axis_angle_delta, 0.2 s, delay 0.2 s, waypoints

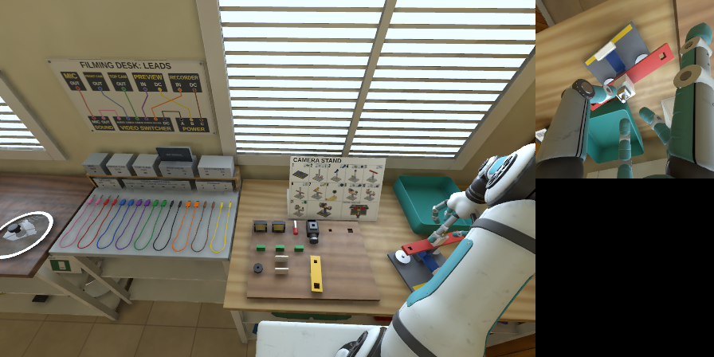R 498 -416 1032, -2 1 -100, 96 29 -1, 48, tips 0 -32 146, 109 -36 133, 19 26 147, -18 26 146, -110 -36 132. Base. Camera 23 187 1720, 70 3 -71, 4 -100 0

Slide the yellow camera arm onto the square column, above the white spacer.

position: 0.0 1.5 -0.5; gripper: 5.8; thumb: 0.0 -0.5 0.0; index: 0.3 -0.1 -0.3; middle: 0.3 0.4 0.0; ring: -0.3 0.4 0.0; little: -0.2 -0.1 -0.2
base: 0.0 0.0 0.0
